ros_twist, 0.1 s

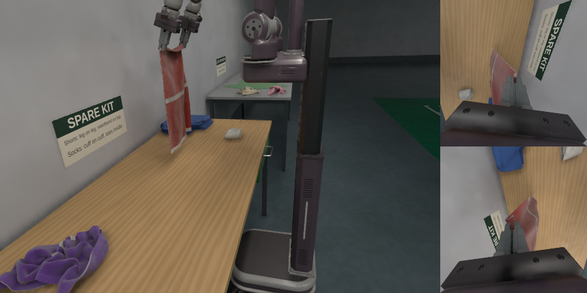R 474 -117 1353, 38 0 -93, -93 0 -38, 7. L 468 120 1355, 37 0 -93, 93 0 37, 4. Base. Camera -72 1241 1401, 25 -89 -38, -97 -25 -5

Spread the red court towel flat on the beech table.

right_twist: {linear: {x: -0.004, y: 0.004, z: 0.002}, angular: {x: 0.00, y: 0.00, z: 0.00}}
right_gripper: {position: 0.008}
left_twist: {linear: {x: -0.004, y: 0.004, z: 0.001}, angular: {x: 0.00, y: 0.00, z: 0.00}}
left_gripper: {position: 0.002}
cmd_vel: {linear: {x: 0.000, y: 0.000}, angular: {z: 0.00}}
